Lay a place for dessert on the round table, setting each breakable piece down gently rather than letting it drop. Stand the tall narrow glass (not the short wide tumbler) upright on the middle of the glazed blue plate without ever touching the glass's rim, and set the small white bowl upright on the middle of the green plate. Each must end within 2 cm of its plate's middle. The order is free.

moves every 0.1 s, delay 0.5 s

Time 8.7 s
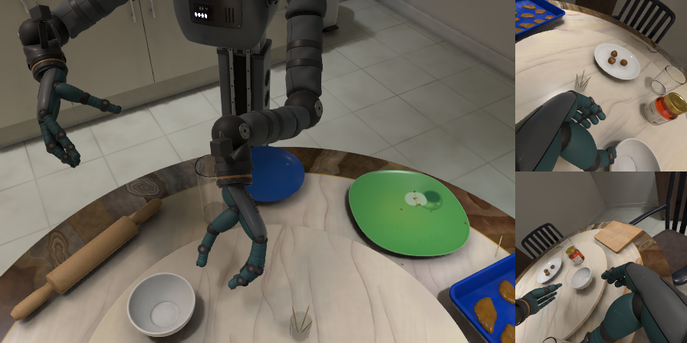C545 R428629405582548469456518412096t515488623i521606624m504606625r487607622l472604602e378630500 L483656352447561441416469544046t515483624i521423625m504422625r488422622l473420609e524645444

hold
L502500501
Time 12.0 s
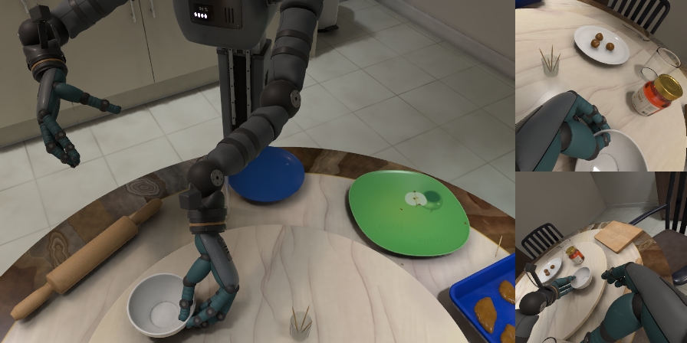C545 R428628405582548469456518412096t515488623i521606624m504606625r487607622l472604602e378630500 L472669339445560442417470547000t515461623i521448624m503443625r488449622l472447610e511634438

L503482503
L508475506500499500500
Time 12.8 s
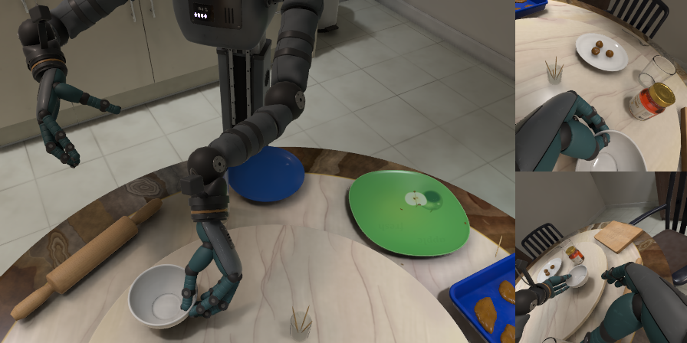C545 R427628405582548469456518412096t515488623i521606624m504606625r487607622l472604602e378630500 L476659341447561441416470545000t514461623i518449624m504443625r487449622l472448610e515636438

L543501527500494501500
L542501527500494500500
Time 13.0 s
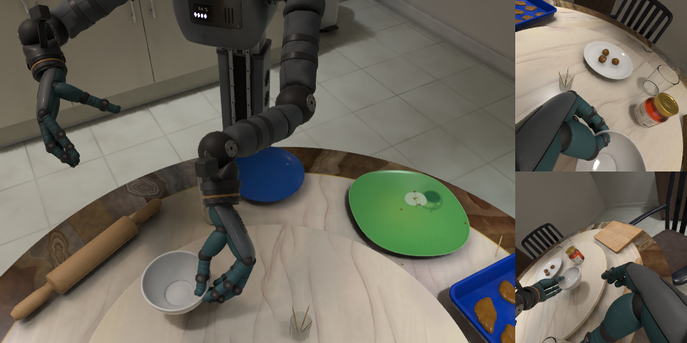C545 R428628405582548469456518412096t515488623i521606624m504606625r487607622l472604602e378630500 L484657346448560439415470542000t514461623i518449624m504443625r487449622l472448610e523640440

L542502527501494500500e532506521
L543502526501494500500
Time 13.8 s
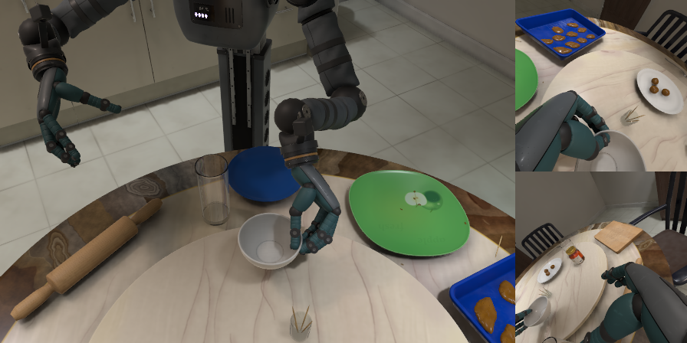C545 R428628405582548469456518412096t515488623i521606624m504606625r487607622l472604602e378630500 L520657367458561433409470529000t514461623i518449624m504443625r487449622l472448610e549650456

L541500527500494500500
L541501527501494500500
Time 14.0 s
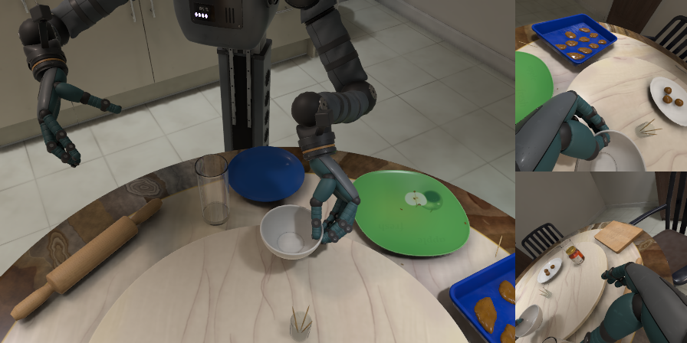C545 R428628405582548469456518412096t515488623i521606624m504606625r487607622l472604602e378630500 L529658373461561431408469525000t514461623i518449624m504443625r487449622l472448610e556650462

L541501526501494500500
L541501526500494500500
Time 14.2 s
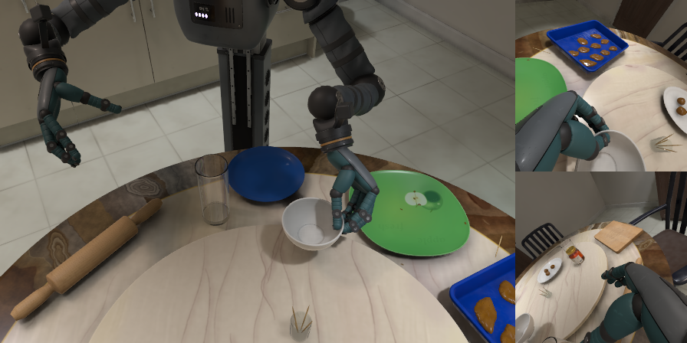C545 R428628405582548469456518412096t515488623i521606624m504606625r487607622l472604602e378630500 L539658378464561429407469520000t514461623i518449624m505443625r487449622l472448610e562650468

L541501527500494500500
L542500527500495500500e503496532
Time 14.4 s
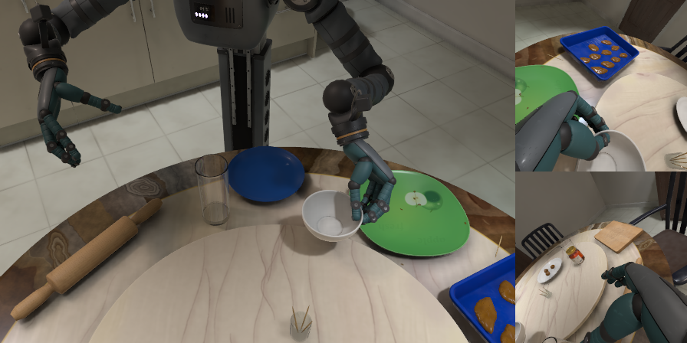C545 R428628405582548469456518412096t515488623i521606624m504606625r487607622l472604602e378630500 L548658384468561427406469516000t514461623i518449624m505443625r487449622l472448610e568648475

L541501526500495500500e501496531
L539507525500495500500e497499528
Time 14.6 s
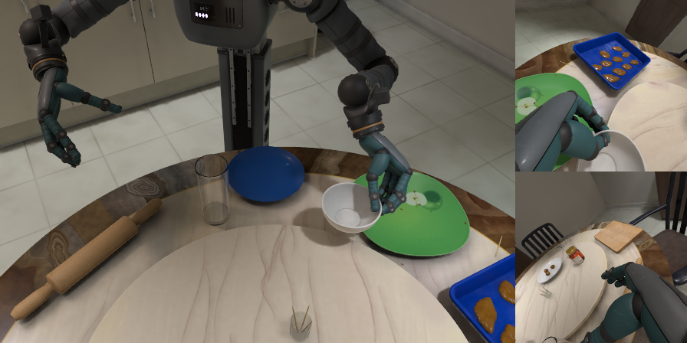C545 R428628405582548469456518412096t515488623i521606624m504606625r487607622l472604602e378630500 L560659390472561426405469511000t514461623i518449624m505443625r487449622l472448610e573647487

L535513523500496500500e494500525
L526519518500496500500e492502519
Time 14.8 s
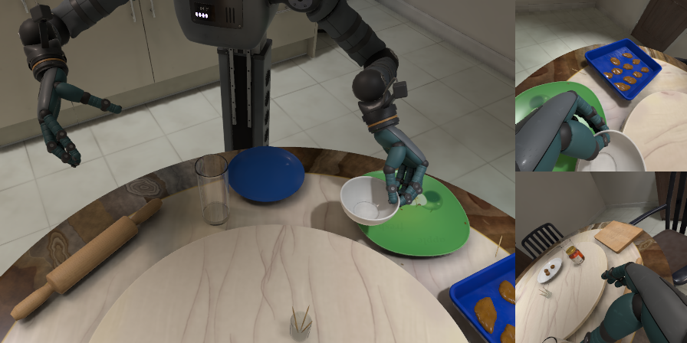C545 R428628405582548469456518412096t515488623i521606624m504606625r487607622l472604602e378630500 L567659395474561425405469508000t514461623i518449624m505443625r487449622l472448610e574647491

L516523511e491505512
L506522505e493506505
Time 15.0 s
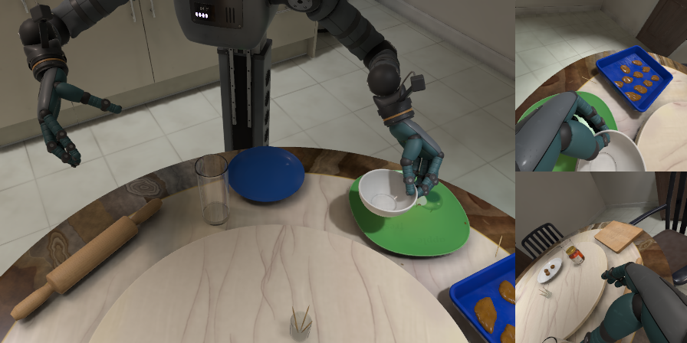C545 R428628405582548469456518412096t515488623i521606624m504606625r487607622l472604602e378631500 L577659400477561424405469505000t514461623i518449624m505443625r487449622l472448610e574646499

L501517502500499500500e495505502
L499508502
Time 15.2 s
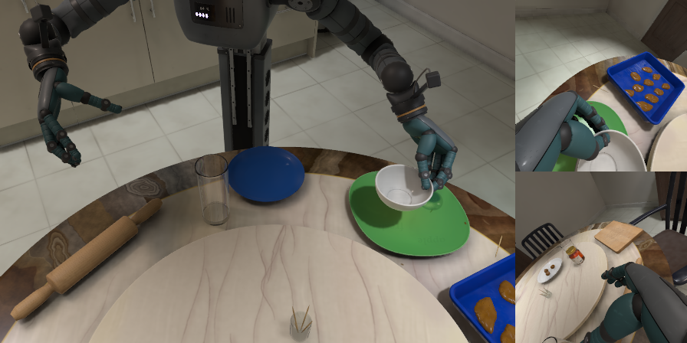C545 R428628405582548469456518412096t515488623i521606624m504606625r487607622l472604602e378631500 L587663406480561424405469501000t514461623i518449624m505443625r487450622l472448610e573645508

hold
hold
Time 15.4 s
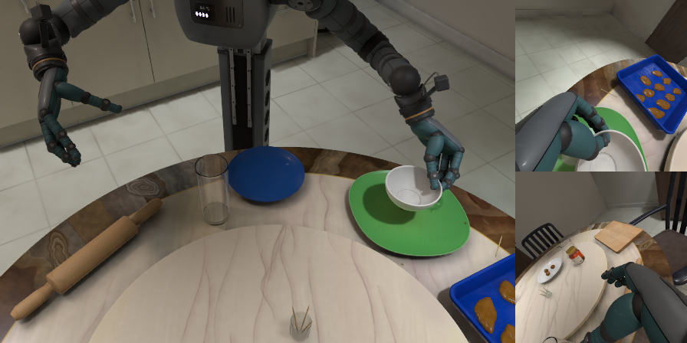C545 R428628405582548469456518412096t515488623i521606624m504606625r487607622l472604602e378630500 L592668409481561423405469499000t514461623i518449624m505443625r487450622l472448610e571646511

L500499501t505476490m499511495
hold
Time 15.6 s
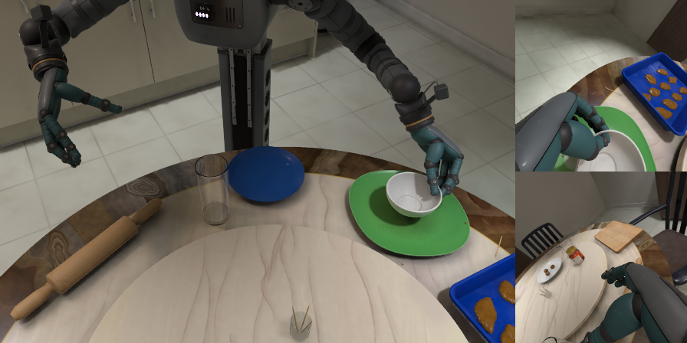C545 R428628405582548469456518412096t515488623i521606624m504606625r487607622l472604602e378631500 L592672409482561423405470498000t514461623i518449624m505443625r487450622l472448610e570647512

L500500500
L499502500t505475489m501509496
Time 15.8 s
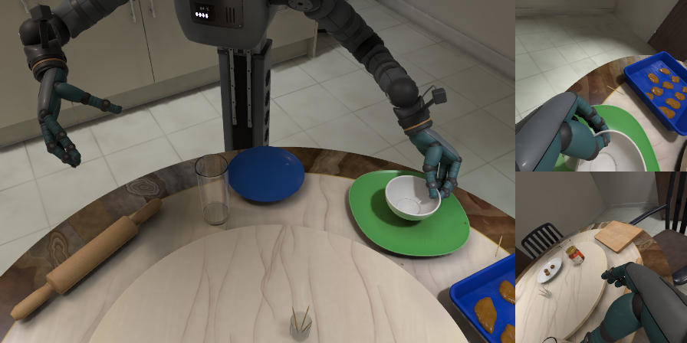C545 R428628405582548469456518412096t515488623i521606624m504606625r487607622l472604602e378631500 L592673409482561423405469498000t514461623i518449624m505443625r487450622l472448610e569648512

L499503500
L499503500
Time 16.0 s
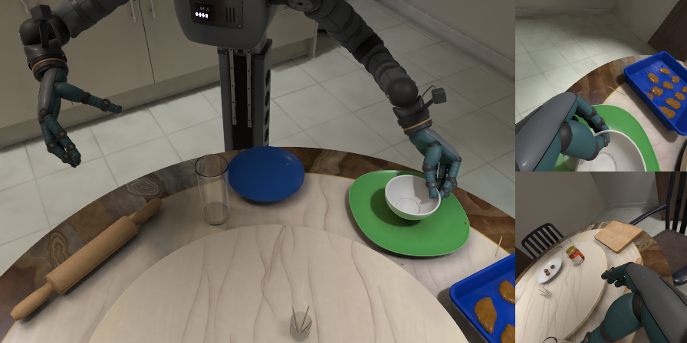C545 R428628405582548469456518412096t515488623i521606624m504606625r487607622l472604602e378631500 L592673409482561423405469498000t514461623i518449624m505443625r487450622l472448610e569648512

L499503500
L499503500
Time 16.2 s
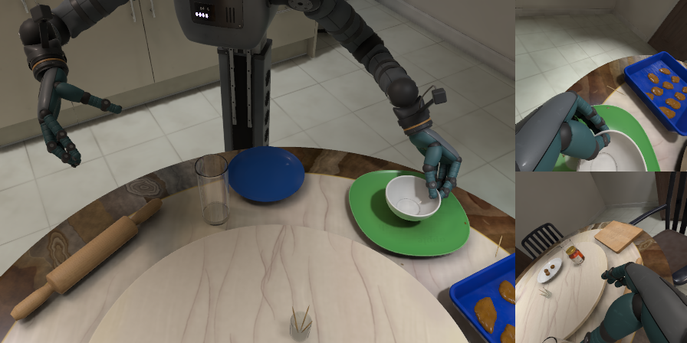C545 R428628405582548469456518412096t515488623i521606624m504606625r487607622l472604602e378631500 L592673409482561423405469498000t514461624i518449624m502444625r487450622l472448610e569648512

L499503501499500500500
L499503501
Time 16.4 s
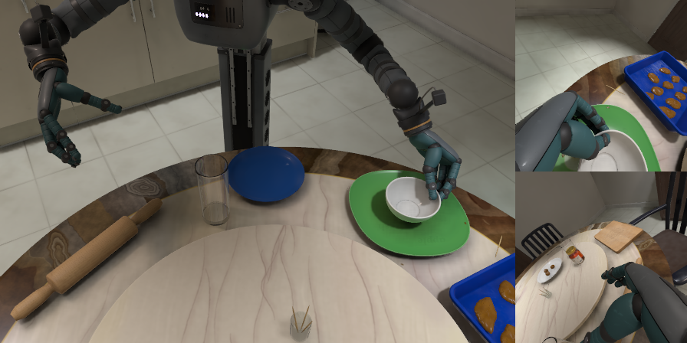C545 R428628405582548469456518412096t515488623i521606624m504606625r487607622l472604602e378631500 L592674409482561423405470498000t514461624i518449624m503443625r487450621l472448610e569648512

L499502501
hold
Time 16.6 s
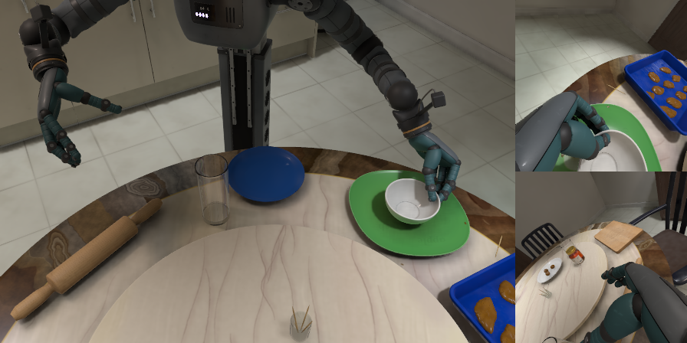C545 R428628405582548469456518412096t515488623i521606624m504606625r487607622l472604602e378631500 L592675409482561423405469498000t514461624i518449624m503443625r487450622l472448610e569648512

hold
Lt502487495i501507497m501505498
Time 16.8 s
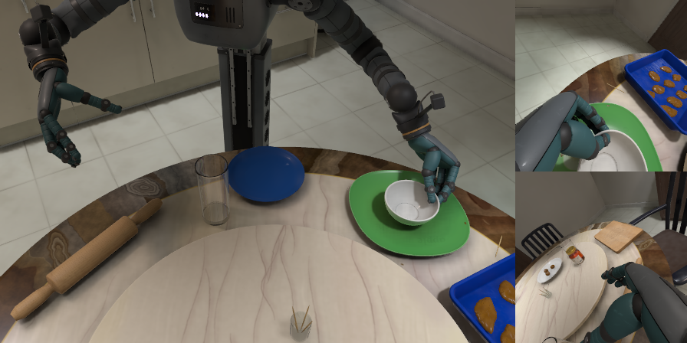C545 R428628405582548469456518412096t515488623i521606624m504606625r487607622l472604602e378631500 L592676408482561423405470498000t514461624i518449624m503443625r487450622l472448610e568649512

Lt499500500i500501500m500501500
Lt500501500i500499500m500499500r500499500l500499500
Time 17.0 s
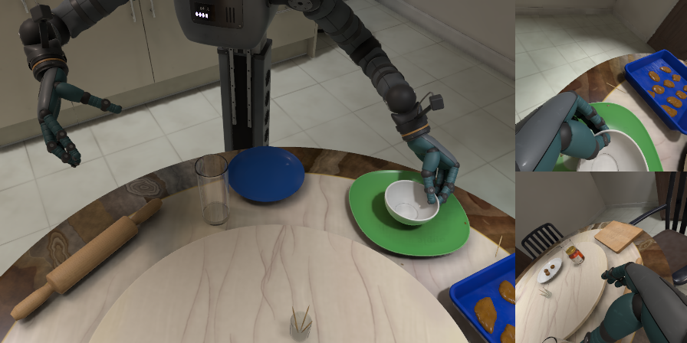C545 R428628405582548469456518412096t515488623i521606624m504606625r487607622l472604602e378631500 L592676408482561422405470498000t515461624i518448624m503444625r487450621l472448610e568649512

Lt500501500i499498500m500498500r500498500l500498500
Lt500501500i499498500m500498500r500497500l500497500
Lt500502500i499497500m500497500r500496500l500496500
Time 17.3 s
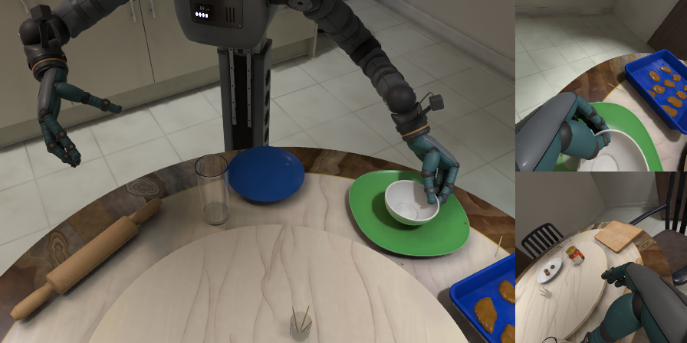C545 R428628405582548469456518412096t515488623i521606624m504606625r487607622l472604602e378631500 L592676408482561422405470498000t515461624i518448624m503444625r487450621l472448610e568649512

Lt500507500i501492501m500493500r500492499l500490500
Lt500507500i502491501m501495500r500492499l501492500
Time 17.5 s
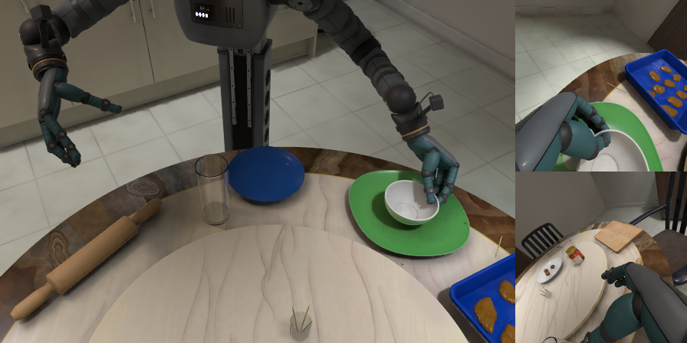C545 R428628405582548469456518412096t515488623i521606624m504606625r487607622l472604602e378631500 L592676408482561422405470498003t514463624i519448625m503443625r487450621l472448610e568649512

Lt500505500r500491500l500492500
Lt500501500i502497500m501500500r500493501l500495500
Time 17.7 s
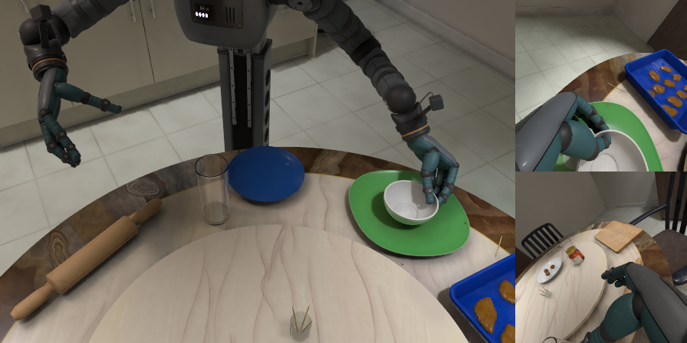C545 R428628405582548469456518412096t515488623i521606624m504606625r487607622l472604602e378631500 L591676408482561423405469498005t515464624i518447625m503441625r487449621l472447609e568649512

Lr500496501
hold
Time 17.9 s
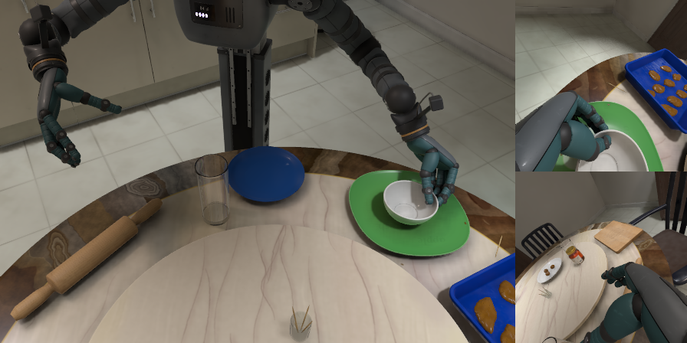C545 R428628405582548469456518412096t515488623i521606624m504606625r487607622l472604602e378631500 L591677408482561423405469498008t514465624i517445625m503440625r487447621l472444609e568649511

hold
L500498501
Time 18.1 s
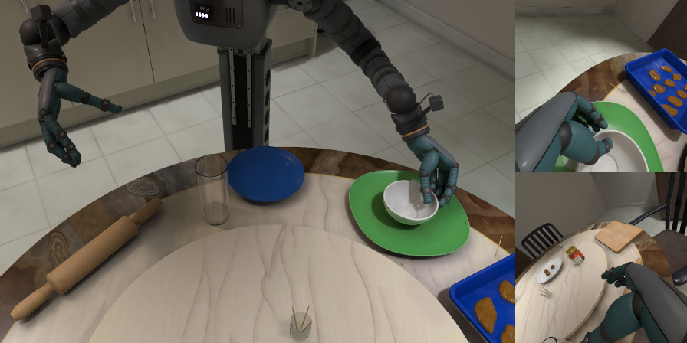C545 R428628405582548469456518412096t515488623i521606624m504606625r487607622l472604602e378631500 L591677408482561423405469498018t514470624i519438626m503436625r487441620l473437610e568649511

L500497501
L500496501
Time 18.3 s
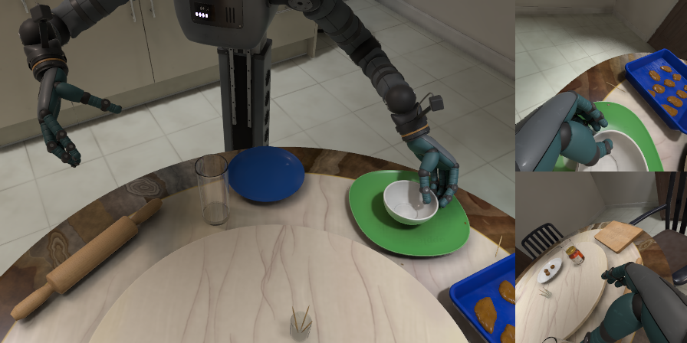C545 R428628405582548469456518412096t515488623i521606624m504606625r487607622l472604602e378631500 L591677408482561423405469498020t514471624i520437626m504436625r487436621l472434610e568649511

hold
hold
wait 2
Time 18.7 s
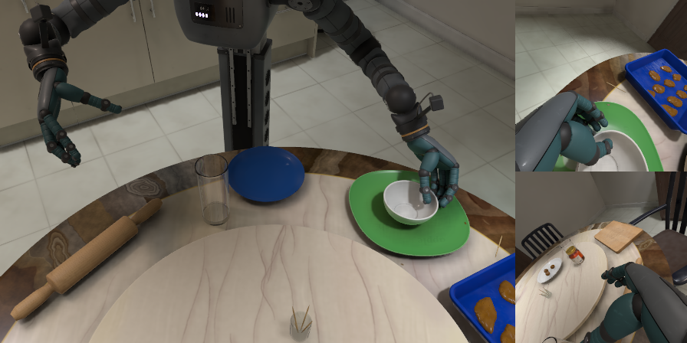C545 R428628405582548469456518412096t515488623i521606624m504606625r487607622l472604602e378631500 L592676408482561423405469498019t514470624i520437625m504436625r487436622l472433610e568649511

L499499501
L498499500
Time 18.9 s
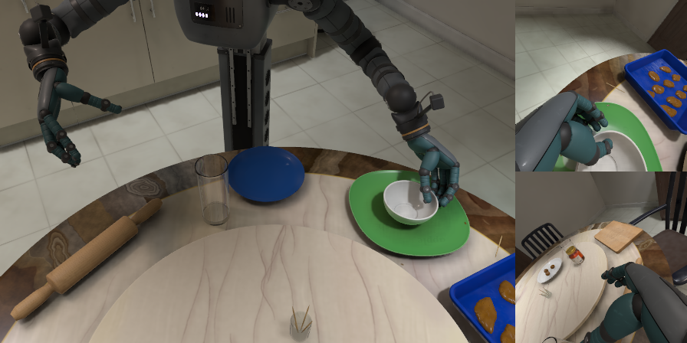C545 R428628405582548469456518412096t515488623i521606624m504606625r487607622l472604602e378631500 L592676408482561423405469498019t515470624i520437625m504436625r487436622l472433610e568649511

hold
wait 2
R510509503499498501500 L500491505t500506500i501494500m500495500r500494500l500495500
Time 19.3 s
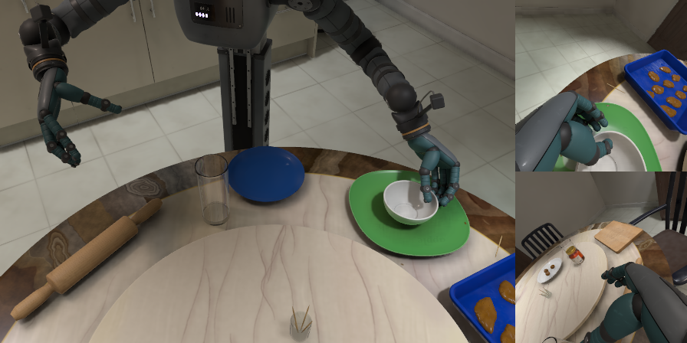C545 R428628405582548469456518412096t515488623i521606624m504606625r487607622l472604602e378631500 L592675408482561423405469498019t515470624i520437625m504436625r487436622l472433610e568649511

R521518504498495502500 L501480509t500511500i501488500m500489500r500489500l500489500
R530525506496493503500 L503469514t501516500i500484500m500485500r500486500l500487500e509487509
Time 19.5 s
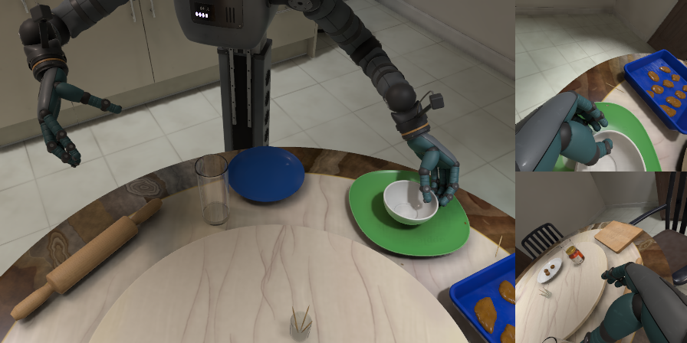C545 R428628405582548469456518412096t515488623i521606624m504606625r487607622l472604602e378631500 L591675408482561423405469498019t515470624i520437625m504436625r487436622l472433610e568649511

R535529506495491505500 L504460517t501516500i500484500m500485500r500485500l501487500e511484511
R537532507494489505500 L503458518m500490500e510486509
R537532507494488505500 L503461517i500495500l500494499e508488507
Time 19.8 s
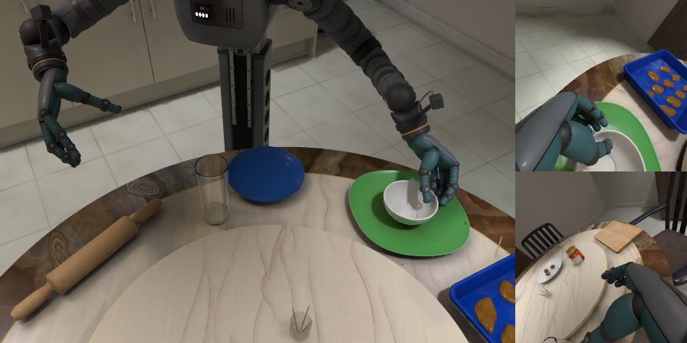C545 R428628405582548469456518412096t515488623i521606624m504606625r487607622l472604602e378631500 L591675408482561423405469498019t515470624i520437625m504436625r487436622l472433610e568649511

R534529506495490504500 L502468514e506490504
R530526505496492503500 L501477510
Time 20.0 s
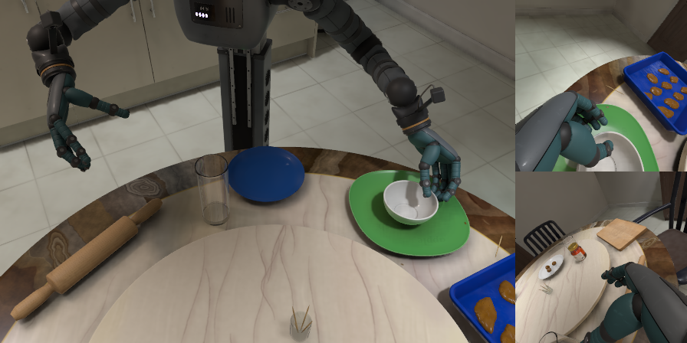C545 R434634406583549472460515409096t515488623i521606624m504606625r487607622l472604602e380634500 L592670411482561423405469498034t514477624i521429626m504428625r487428622l472426610e570646514

R523521505497494503500 L500488506l500499500
R517514504498496502500 L500496502
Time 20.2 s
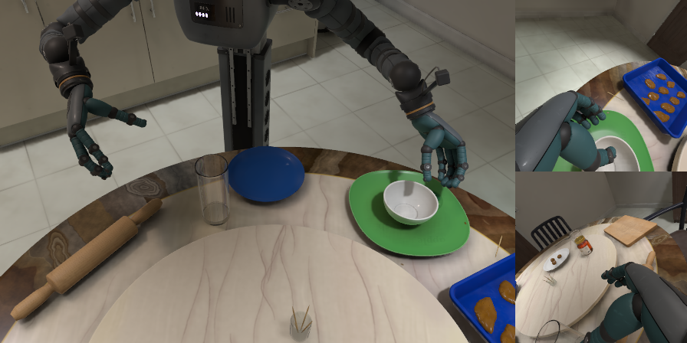C545 R440639407582551475465511407096t515488623i521606624m504606625r487607622l472604602e382636499 L593663414482561423405469498050t515485624i521421626m504421625r487421622l472420610e571644515

R509507502
hold
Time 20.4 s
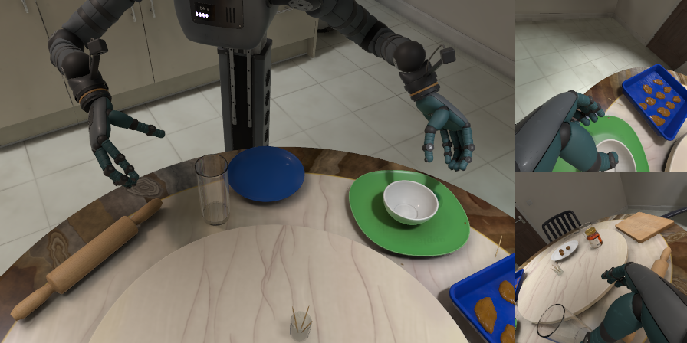C545 R449647408582553481474506404096t515488623i521606624m504606625r487607622l472604602e385640498 L593654417482561423405469498059t515490624i521416626m504416625r487416622l473415610e573642517

L499499501
hold
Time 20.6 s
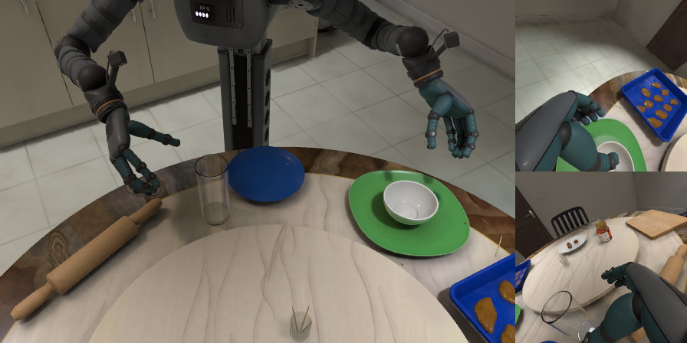C545 R456653409582555484480502402096t515488623i521606624m504606625r487607622l472604602e388643497 L594649419482561423405469498060t515491624i521416626m504416625r487416622l472414609e574640518

hold
hold
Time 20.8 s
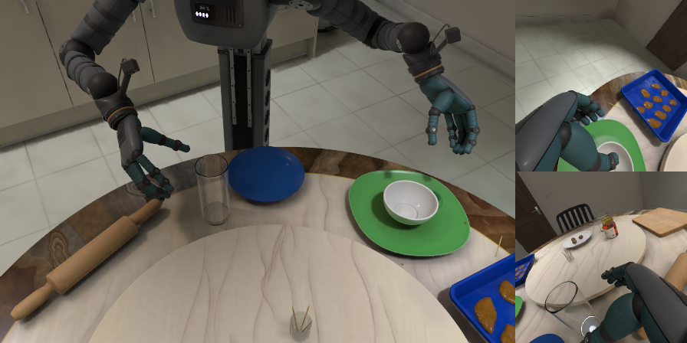C545 R461656410582556486484500401096t515488623i521606624m504606625r487607622l472604602e390646497 L594648420482561423405469498060t515491624i521416626m504416625r487416622l472413609e574640517

R499499502
R498499502
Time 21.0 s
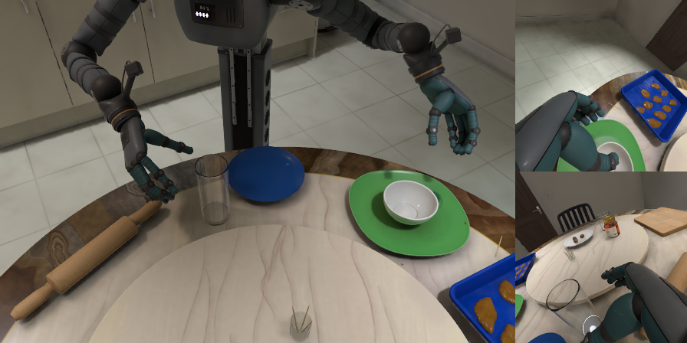C545 R461657410582556486483500401096t515488623i521606624m504606625r487607622l472604602e391646497 L594648420482561423405469498060t515491624i521416626m504416625r487416622l472413609e574640517

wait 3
R509505500t500505501i500495501m500495500r500495500l500497502
R519511498
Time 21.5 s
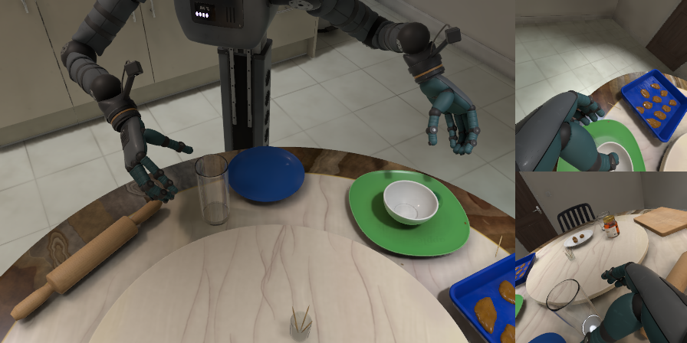C545 R461657410582556486483500401096t515488623i521606624m504606625r487607622l472604602e390646497 L594648420482561423405469498060t515491624i521416626m504416625r487416622l472413609e574640517

R523513497i500495501m500495500r500495500l500497502
R522513497t500506500i500494500m500495500r500495500l500496502
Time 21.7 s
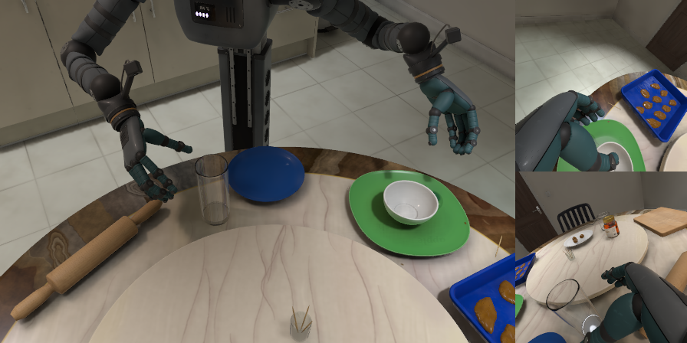C545 R461656410582556486483500401096t515488623i521606624m504606625r487607622l472604602e390646497 L594648420482561423405469498060t515491624i521416626m504416625r487416622l472413609e574640517

R520512498t500506500m500495500r500495500
R517510498499500500500t500506500i500496500m500495500r500495500l500497501
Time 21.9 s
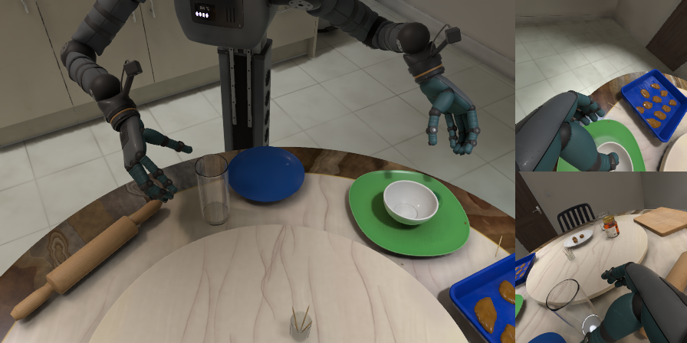C545 R461657410582556486483500401096t515488623i521606624m504606625r487607622l472604602e390646497 L594648420482561423405469498060t515491624i521416626m504416625r487416622l472413609e574640517

R514508499t500506500i500495500m500495500r500495500l500499501
R510506500t500506500i500495500m500495500r500495500
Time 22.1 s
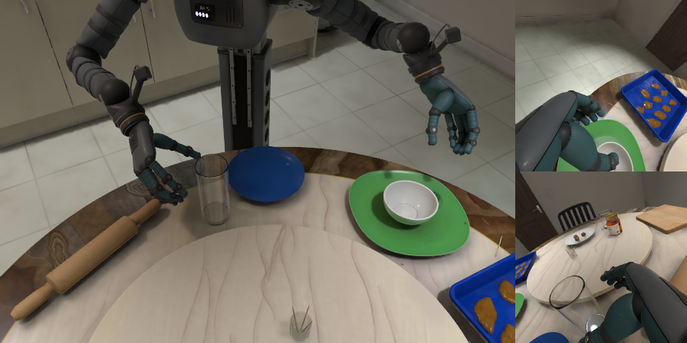C545 R466660409582556486484500401094t515492624i521601625m504602625r488602622l472602604e393648496 L594648420482561423405469498060t515491624i521416626m504416625r487416622l472413609e574640517

R505503500t500506500m500495500r500495500l500496502
Rt500506500i500495500m500495500r500495500l500499500
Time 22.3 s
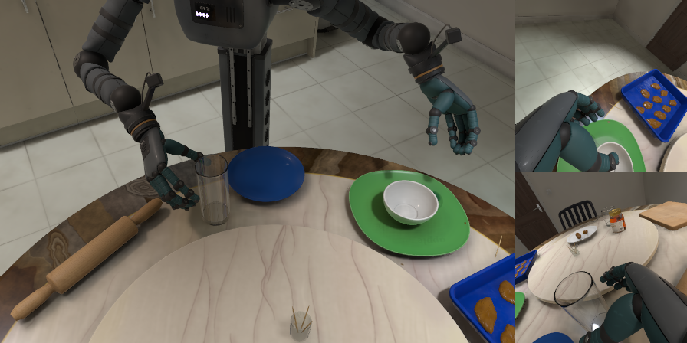C545 R472663408582556486484500401085t515497624i521596625m504598625r488598622l472599605e399651493 L594648420482561423405469498060t515491624i521416626m504416625r487416622l472413609e574640517

Rt500506500i500495500m500495500r500495500l500498501
Rt500505500i500495500m500495500r500495500l501497501
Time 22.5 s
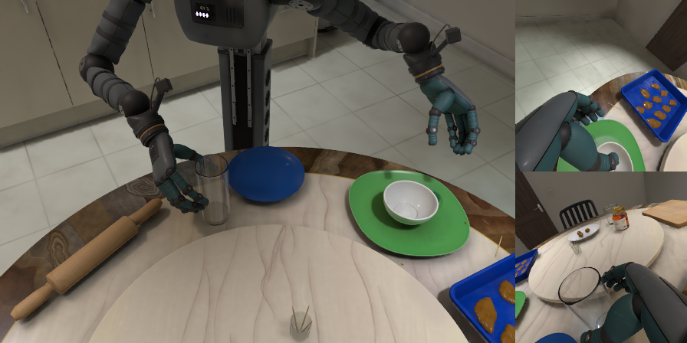C545 R475665408582556486484500401081t515499624i521595625m504596625r488596622l472598606e401652493 L594648420482561423405469498060t515491624i521416626m504416625r487416622l472413609e574640517

Rt500505500i500495500m500495500r500495500l501491503
Rt500505500i500495500m500495500r500495500l500498501
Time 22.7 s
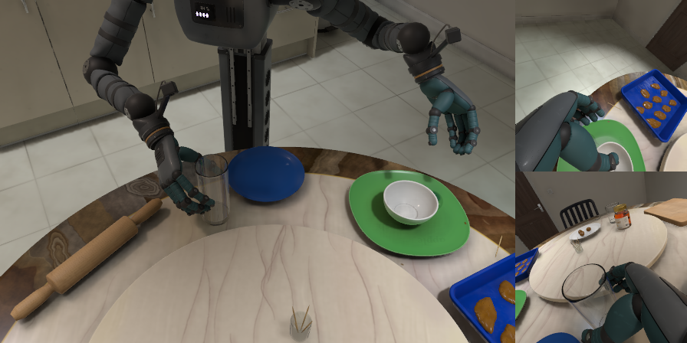C545 R477666407582556486484500401074t515503624i521591625m504593625r488593622l472598606e403653493 L594648420482561423405469498060t515491624i521416626m504416625r487416622l472413609e574640517

Ri500495500m500495500r500495500l500496501
Rt500499500i501500500m500495500r500495500l500494500
